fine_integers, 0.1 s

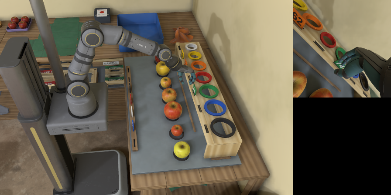R 573 19 180, 9 -8 -99, 100 -2 9, 22, tips 13 22 104, 18 57 105, 4 57 106. Base. Camera 279 -925 1028, 7 71 -70, 99 -10 0
57279,1868,17981,21584,21150,80,2180,1291,2224,10417,1826,5673,10521,357,5654,10550,0,0,0

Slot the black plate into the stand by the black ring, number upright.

52446,4381,17366,21444,21070,-596,2230,1299,2177,10417,1740,5639,10535,362,5616,10545,4,6,0
